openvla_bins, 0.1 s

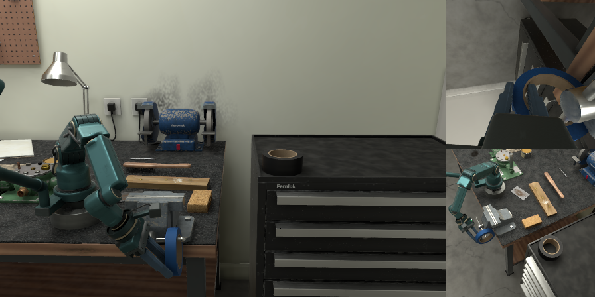R -127 274 888, 54 71 46, 1 -55 84, 20. Camera 511, 0 -96 -28

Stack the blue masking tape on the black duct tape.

137 124 125 128 128 128 0
